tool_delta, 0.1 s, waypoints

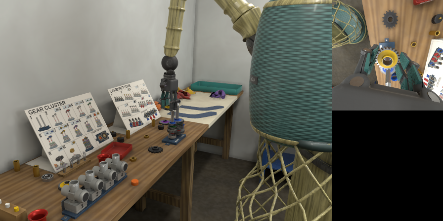R 22 383 1404, 0 100 0, -69 0 72, 55. Base. Camera 601, 1 28 96, 100 -2 0

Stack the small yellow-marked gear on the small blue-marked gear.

R466509505500499500490 B500500500
